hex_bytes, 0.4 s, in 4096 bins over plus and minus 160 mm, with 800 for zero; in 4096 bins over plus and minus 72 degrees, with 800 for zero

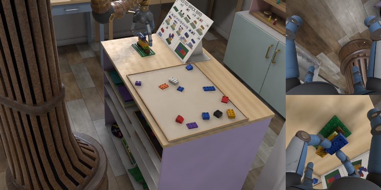R 43 917 1753, 0 100 0, 90 0 44, 25, tips 0 -21 163, 116 0 177, 0 23 163, -116 0 177. L -676 1147 1788, 0 100 0, 86 0 51, 195, tips 0 110 179, 110 0 179, 0 -110 179, -110 0 179. Base. Camera 1787, 3 62 78, 100 -5 0

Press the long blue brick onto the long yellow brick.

8007FC884800800800F348008008008008008008008008008008008008007FB7FF800800800000800800800800800800800800800800800800800800800
